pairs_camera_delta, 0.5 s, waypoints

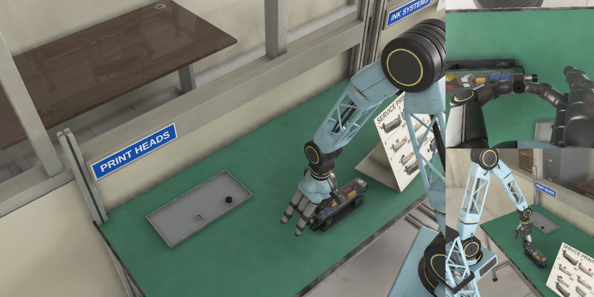R 305 208 1489, 6 74 67, -85 39 -36, 20, tips 0 -24 157, 30 95 177, 0 19 159, -30 106 172. Base. Camera 1279, -8 -73 -68

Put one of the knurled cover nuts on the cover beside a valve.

position x=-1 y=+0 z=+0 rotation rx=+2.8 ry=+22.2 rz=+20.2 grip=-15 thumb thumb_x=+0 thumb_y=+4 thumb_z=-2 index index_x=+0 index_y=+0 index_z=+0 middle middle_x=+0 middle_y=-7 middle_z=-3 ring ring_x=+0 ring_y=+3 ring_z=-2 | base forward=+0 left=+0 turn_left=+0.0
